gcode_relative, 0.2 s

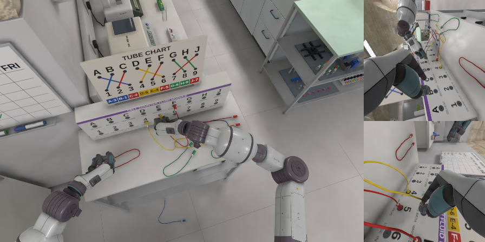R 916 5 1042, 83 4 -56, -1 100 5, 0, tips 22 44 153, 24 72 155, 9 55 79. L 780 291 1111, 86 -3 -51, 0 100 -6, 8, tips 21 -38 153, 23 -78 155, 9 -54 93. Base. Camera 427 47 2002, 42 -13 -90, -29 -96 0

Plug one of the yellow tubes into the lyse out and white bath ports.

T1 G91 G1 X11.8 Y-2.4 Z0.8 A0.1 B0.5 C0.0 S0.0
T1 M100 (thumb) 0.0 3.6 -1.9
T1 M100 (index) 1.1 -3.9 -1.4
T2 G91 G1 X0.0 Y0.0 Z0.0 A0.0 B0.0 C0.0 S7.8
